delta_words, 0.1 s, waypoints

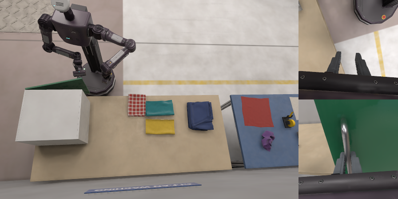R -490 1685 737, 18 26 -95, -98 0 -19, 12. L -240 1665 758, -8 100 3, 32 0 95, 33. Base. Camera 2686, 10 94 33, 99 -10 0

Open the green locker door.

R left 23 away 48 ccw 5 close 11 L right 1 tipaway 0 close 1 B500500500
